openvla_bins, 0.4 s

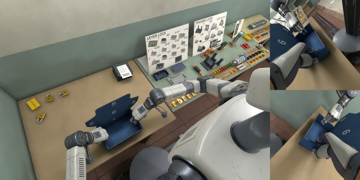R 18 191 933, -13 52 84, -83 40 -38, 6, tips 16 45 122, 22 66 127, 3 66 128, -9 34 61, -17 27 75. L -187 293 849, -12 51 85, -85 39 -35, 6, tips 17 -45 125, 25 -66 129, 9 -66 134, -9 -38 57, -21 -38 54. Base. Camera 934, 12 -52 -84

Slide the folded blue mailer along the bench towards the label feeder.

126 136 137 128 129 129 0 129 133 126 128 128 128 128 129 128 128 129 127 128 128 128 128 128 128 128 128 128 0 128 128 128 128 128 128 128 128 128 128 128 128 128 128 128 128 128 128
